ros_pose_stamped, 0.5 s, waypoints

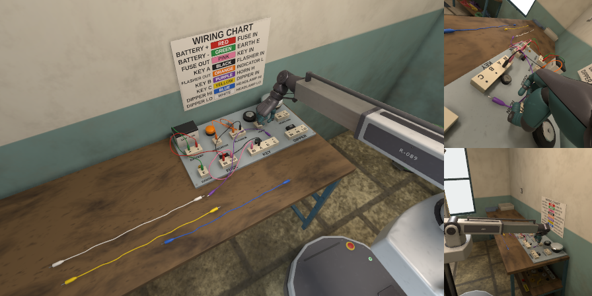R 762 157 69, -5 -1 -100, -16 99 0, 4, tips 17 31 104, 18 64 105, 6 36 87, -8 32 78, -18 32 70. Base. Camera 90 646 841, 61 -23 -76, -38 -92 -3
pose: {position: {x: 0.7621, y: 0.1566, z: 0.0688}, orientation: {x: 0.082, y: -0.996, z: 0.001, w: 0.025}}
gripper: {position: 0.0042}
thumb: {thumb_x: 0.0175, thumb_y: 0.0311, thumb_z: 0.1042}
index: {index_x: 0.0181, index_y: 0.0640, index_z: 0.1052}
middle: {middle_x: 0.0062, middle_y: 0.0364, middle_z: 0.0866}
ring: {ring_x: -0.0083, ring_y: 0.0318, ring_z: 0.0783}
little: {little_x: -0.0183, little_y: 0.0322, little_z: 0.0704}
base: {forward: 0.0000, left: 0.0000, turn_left: 0.000}

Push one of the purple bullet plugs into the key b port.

pose: {position: {x: 0.7640, y: 0.1565, z: 0.0654}, orientation: {x: 0.081, y: -0.996, z: 0.003, w: 0.034}}
gripper: {position: 0.0039}
thumb: {thumb_x: 0.0176, thumb_y: 0.0317, thumb_z: 0.1047}
index: {index_x: 0.0182, index_y: 0.0638, index_z: 0.1053}
middle: {middle_x: 0.0062, middle_y: 0.0363, middle_z: 0.0866}
ring: {ring_x: -0.0083, ring_y: 0.0317, ring_z: 0.0781}
little: {little_x: -0.0181, little_y: 0.0324, little_z: 0.0704}
base: {forward: -0.0001, left: -0.0001, turn_left: 0.000}
